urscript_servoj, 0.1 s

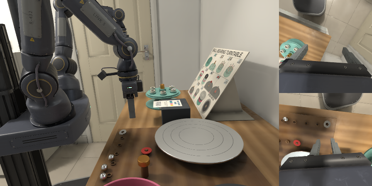R joints -11 15 -19 124 -22 41 15, 354 -260 91, 0 1 -100, 10 99 1, 33. L joints -16 7 -13 98 -19 78 8, 402 263 267, 0 0 -100, 0 100 0, 110. Torso joints 466. Base. Camera 282 -843 329, 17 95 -28, 98 -20 -8
servoj([-0.1886, 0.2695, -0.3306, 2.1561, -0.3860, 0.7190, 0.2641]) # right
rq_move(180) # right
servoj([-0.2822, 0.1191, -0.2186, 1.7017, -0.3306, 1.3599, 0.1408]) # left
rq_move(0) # left
set_torso([0.466])
set_base([0.000, 0.000, 0.0000])

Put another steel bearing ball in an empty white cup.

servoj([-0.0652, 0.2023, -0.3877, 2.2204, -0.4133, 0.6669, 0.1106]) # right
servoj([-0.2826, 0.1193, -0.2185, 1.7018, -0.3314, 1.3595, 0.1414]) # left
set_base([0.000, 0.000, 0.0003])
